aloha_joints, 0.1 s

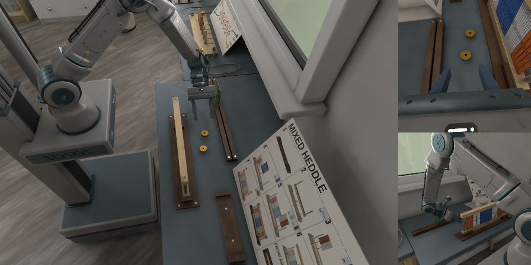R joints -20 48 -6 105 -51 59 -32, 536 -34 46, -3 -75 -66, -100 5 -1, 55. Torso joints 430. Camera 409 -678 790, 10 60 -79, 98 -18 -1
[-0.348, 0.839, -0.101, 1.830, -0.891, 1.023, -0.556, 0.50, 0.430]

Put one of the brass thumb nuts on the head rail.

[-0.333, 0.843, -0.116, 1.850, -0.916, 0.989, -0.548, 0.50, 0.430]
